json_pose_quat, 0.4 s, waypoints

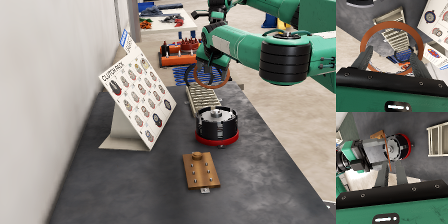R 480 -141 1137, 25 66 -71, -1 -73 -68, 16. L 503 -43 1066, -2 -63 -78, 85 -42 32, 81. Camera 699 1196 1450, -2 -92 -39, -100 5 -7
{"right": {"position": [0.480, -0.141, 1.137], "rotation": [0.364, -0.923, 0.054, -0.116], "gripper": 0.016}, "left": {"position": [0.503, -0.043, 1.066], "rotation": [0.287, 0.826, 0.454, -0.169], "gripper": 0.081}}

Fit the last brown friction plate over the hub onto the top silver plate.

{"right": {"position": [0.488, -0.230, 1.108], "rotation": [0.248, -0.965, 0.037, -0.075], "gripper": 0.019}, "left": {"position": [0.504, 0.002, 1.032], "rotation": [0.159, 0.885, 0.428, -0.094], "gripper": 0.084}}
